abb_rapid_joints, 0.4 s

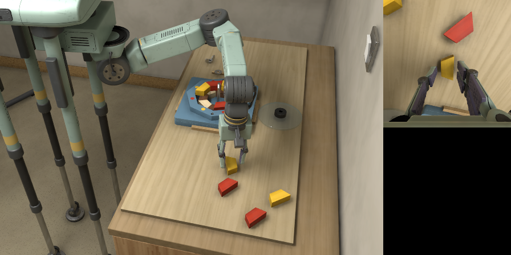R joints -18 108 86 100 72 90 -3, 638 -283 913, 0 0 -100, -99 -17 0, 45. Torso joints 614. Base. Camera 616 -1156 1771, -8 76 -65, 99 11 0
MoveAbsJ [-17.7,107.9,86.3,100.3,71.7,90.4,-2.9], vmax, fine, tool0;
g_MoveTo 44.8;
Set_torso [614.4];
Set_base [0.0,0.0,0.0];

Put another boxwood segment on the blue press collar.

MoveAbsJ [-17.7,107.3,87.0,100.8,72.4,89.7,-3.2], vmax, fine, tool0;
g_MoveTo 20.8;
Set_base [-0.2,0.0,0.0];
